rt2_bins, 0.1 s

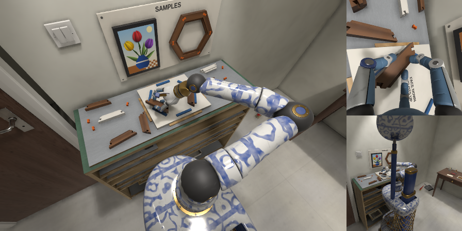R 484 -47 94, 53 48 -70, 79 -58 20, 36, tips 0 -28 147, 18 10 144, -25 16 146. Base. Head -28 54. Camera 4 116 661, 52 -28 -81, -47 -88 0

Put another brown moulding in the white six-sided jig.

0 128 126 127 128 128 126 217 128 128 128 128 128 128 128 128 128 128 128 128 128 128
